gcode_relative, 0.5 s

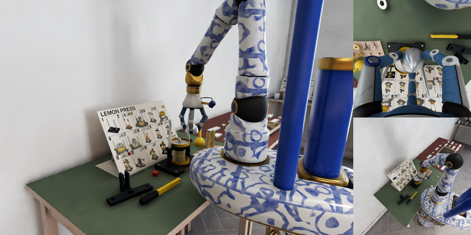R 295 -125 208, 0 1 -100, 71 70 1, 49, tips 0 -32 146, 29 17 146, -28 16 146. Base. Camera -20 778 493, 38 -89 -24, -92 -40 2

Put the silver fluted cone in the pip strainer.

G91 G1 X71.8 Y-42.4 Z-36.8 A0.0 B0.0 C0.0 S33.6
